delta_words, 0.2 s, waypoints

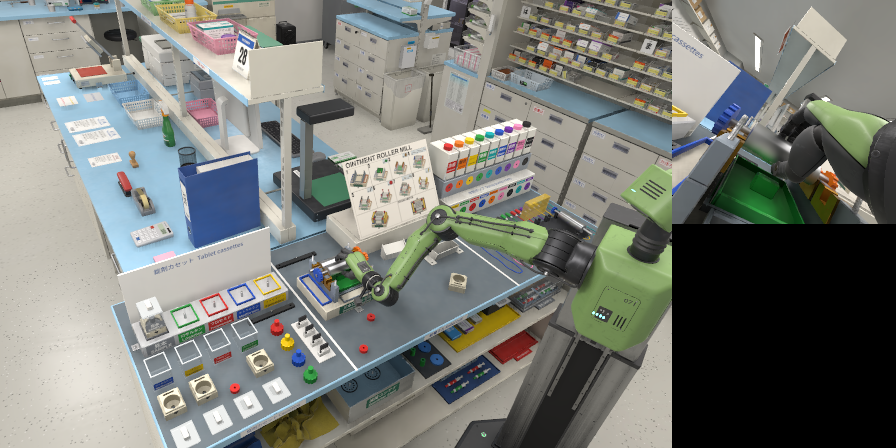R 78 1091 1270, -42 63 65, -34 -78 53, 33, tips 15 22 124, 24 70 125, 6 70 125, -10 43 56. Base. Camera 1209, 3 58 81, 100 -5 0

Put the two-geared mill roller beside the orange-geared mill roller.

R down 4 near 2 tipaway 0 close 15t505542482i497478493m499481492r500500500 B500500500
